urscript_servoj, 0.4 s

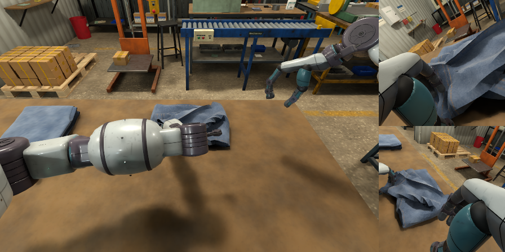R joints 97 62 -61 92 104 -68 -11, 753 -315 231, -19 22 -96, 76 65 0, 45, tips 21 25 153, 30 90 155, 6 90 155. L joints 91 30 -86 112 17 -108 105, 711 60 41, 20 13 -97, -82 -51 -24, 55, tips 21 -20 153, 30 -96 155, 6 -96 155. Torso joints 433. Base. Head 0 43. Camera 221 0 592, 73 0 -68, 0 -100 0
servoj([1.6929, 1.0791, -1.0650, 1.6025, 1.8224, -1.1882, -0.1856]) # right
rq_move(159) # right
set_thumb([0.021, 0.025, 0.153]) # right
set_index([0.030, 0.090, 0.155]) # right
set_middle([0.006, 0.090, 0.155]) # right
servoj([1.5887, 0.5287, -1.4958, 1.9622, 0.2917, -1.8826, 1.8316]) # left
rq_move(137) # left
set_thumb([0.021, -0.020, 0.153]) # left
set_index([0.030, -0.096, 0.155]) # left
set_middle([0.006, -0.096, 0.155]) # left
set_torso([0.433])
set_base([0.000, 0.000, 0.0000])
set_head([-0.0008, 0.7497])

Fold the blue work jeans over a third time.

rq_move(160) # right
set_index([0.030, 0.090, 0.154]) # right
servoj([1.5770, 0.5188, -1.5011, 1.9428, 0.2782, -1.8704, 1.8351]) # left
